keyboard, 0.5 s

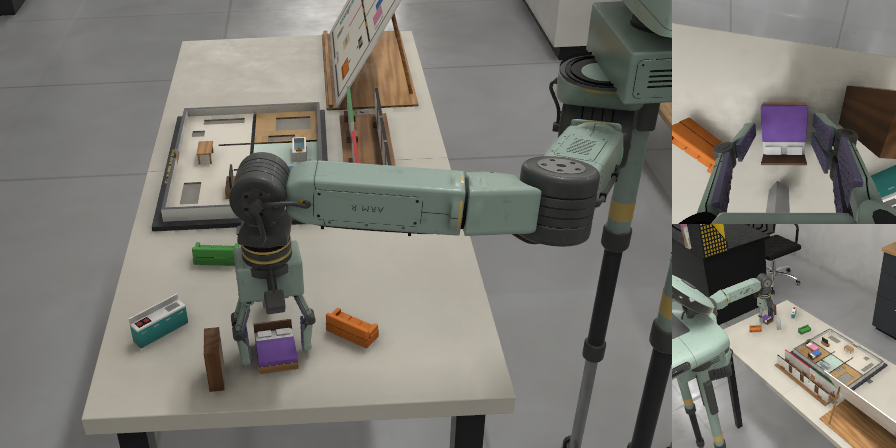R -109 813 914, 0 100 -1, -99 0 -17, 71. Camera 838, -2 56 83, 100 3 0

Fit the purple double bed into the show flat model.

> x24
